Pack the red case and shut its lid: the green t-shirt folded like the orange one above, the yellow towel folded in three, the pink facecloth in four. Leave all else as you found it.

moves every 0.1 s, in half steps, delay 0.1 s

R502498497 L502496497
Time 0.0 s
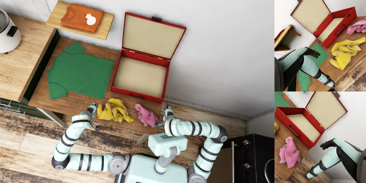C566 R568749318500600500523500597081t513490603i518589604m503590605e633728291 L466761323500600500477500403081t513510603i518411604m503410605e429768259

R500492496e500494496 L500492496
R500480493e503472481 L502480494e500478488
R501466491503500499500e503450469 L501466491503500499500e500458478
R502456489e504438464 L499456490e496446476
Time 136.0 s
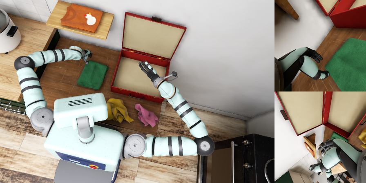C566 R532700378442450565471587541053t513507605i518572605m503572605e596700274 L443791432499600496460495408039t513487604i518435605m503435605e379718371

R548498544432544632500
R544522535432544630500
R538542522433546624500
R530558509433546616500
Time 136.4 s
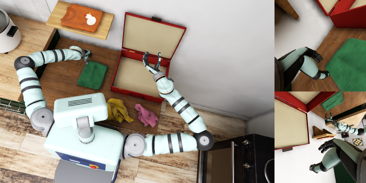C566 R545700390517473595411538527053t513507605i518572605m503572605e596699280 L443791432499600496460495408039t513487604i518435605m503435605e379718371

R517568499435546610500
R506574487436548601500
R494572475438548591500
R486566465440548580500
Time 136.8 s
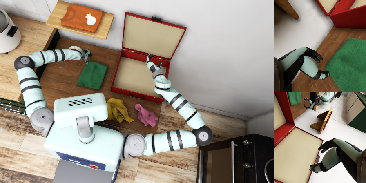C566 R550718390542547578419482555053t513507605i518572605m503572605e595699285 L443791432499600496460495408039t513487604i518435605m503435605e379718371

R481560459444546569500e497502524
R477550457449542558500e498504522
R476540456453538548500e497500519
R476530459459532538500e496498517
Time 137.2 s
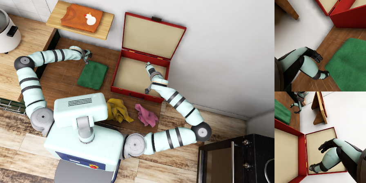C566 R545735379520593530461479590053t513507605i518572605m503572605e594698289 L443791432499600496460495408039t513487604i518435605m503435605e379718371

R479524463466526531500e498502515
R482516469472522522500e499502513
R487510475479516515500
R492506483486510510500
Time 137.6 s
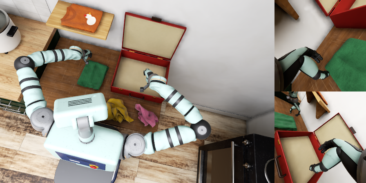C566 R540740371503600504482496598053t513507605i518572605m503572605e594698291 L443791432499600496460495408039t513487604i518435605m503435605e379718371

hold
hold
R499496497500500500500
hold
hold
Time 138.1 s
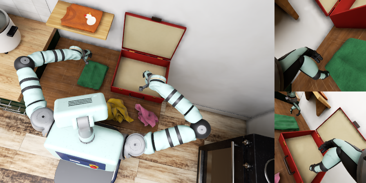C566 R540741369500600500485500599053t513507605i518572605m503572605e594698291 L443791432499600496460495408039t513487604i518435605m503435605e379718371

R469502516i500499500 L499498497500502500500
R441508533t500501500m500499500 L499498497501504498500
R431512541t500505500i500497500m500498500 L497498498503504499500
R432512540t500502500i500499500 L497498498503506499500
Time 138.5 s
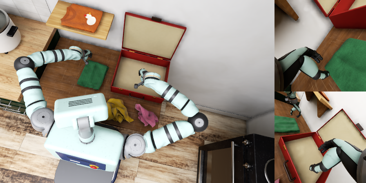C566 R530743376500600499485501599051t513508605i518571605m503571605e590697304 L443791432499600497458496409039t513487604i518435605m503435605e379718371

R436514537t500505500i500496500m500498500 L500498496501506498500
R438518534t500500499i500499500m500499500 L499498494501504498500
R440520535t500499500 L499498494502504501500
R441522536t500499500 L500498496502504501500
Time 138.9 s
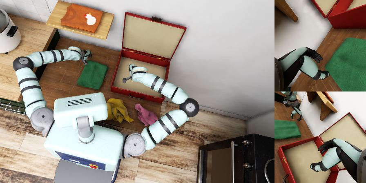C566 R516747385500600499485501599046t513510604i518569605m503570605e581697319 L443791432499600498455497411039t513487604i518435605m503435605e378719371

R444524536 L500498496501506498500
R447526535t500501500i500499500 L499498497501506498500
R447528535m500499500 L499498497503504499500
R450528534 L500498496503504499500
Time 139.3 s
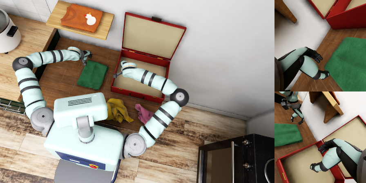C566 R505753392500600499485501599047t513510604i518569605m503570605e573699328 L443792432500600499452499412039t513487604i518435605m503435605e377719370

R452530534t500501500m500498500 L502500494501506498500
R455530533m500499500 L502500494500506500500
R458530533t500505500i500497500m500498500 L500500496502504501500
R460534534t500501500i500499500m500499500 L500498496503504499500
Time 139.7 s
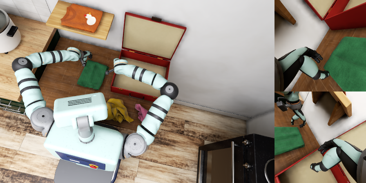C566 R493761401500600499485501599044t513511604i518568605m503568606e561705340 L443792431500600500448500415039t513487604i518435605m503435605e376719370

R461538532 L502498494
R461540532t500499500m500499500 L502500494500504500500
R464544531 L502500494
R465548532t500501500i500499500 L503500495500502500500
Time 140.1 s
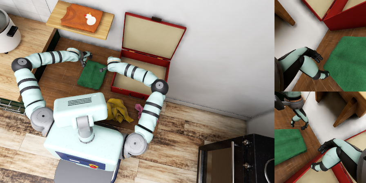C566 R485769408500600499485501599043t513512604i518567605m503567606e553711345 L443793431500600500446500416039t513487604i518435605m503435605e376720370

R468550532 L504500493500504500500
R468552532m500499500 L504500493
R471556531 L504500493500502500500
R473558531 L504502493500504500500
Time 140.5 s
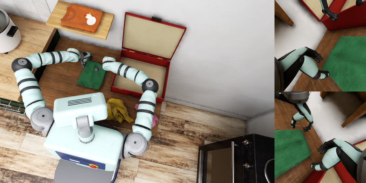C566 R476783417500600499485501599041t513513604i518566605m503566606e539723351 L444794430500600500444500417039t513487604i518435605m503435605e376720370

R473560531i500499500e444548507 L504502493500504500500
R477558528e443546504 L503502492
R488534516 L502500494500502500500
R499510502
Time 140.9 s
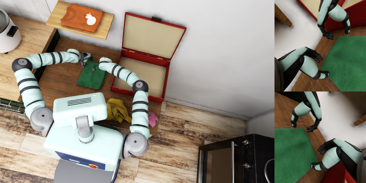C566 R471794422500600499485501599040t513513604i518566605m503566606e530730352 L444795429500600500442500418039t513487604i518435605m503435605e376720370

R504498498
hold
hold
hold
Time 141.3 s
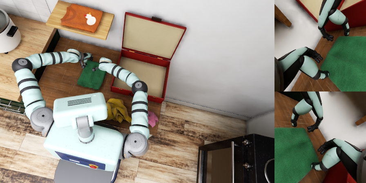C566 R471795423500600500485500599040t513513604i518565605m503566606e529731352 L444795429500600500442500419039t513487604i518435605m503435605e376721370

R500504507498500499500t500499500i500501500m500501500 L506504509498500503500t500501500i500499500m500499500
R500512514494500498500t500498500i500502500m500502500 L512512519495500504500t500502500i500498500m500498500
R503516514493500500500 L512518519494500506500
R502518508494500498500 L509520513494498506500
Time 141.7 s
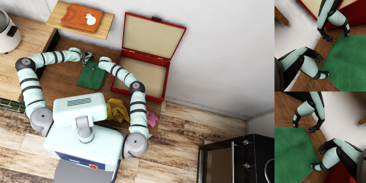C566 R471797425501600497485503599042t513512604i518566605m503567606e526733352 L445797432498600497442497419041t513487604i518434605m503433605e379722372

R502520501494500498500 L506520506495498504500
R502522497496500500500 L503522499496500502500
R502524497496500500500 L500524496496500502500
R502524497496500500500 L502524497498500503500
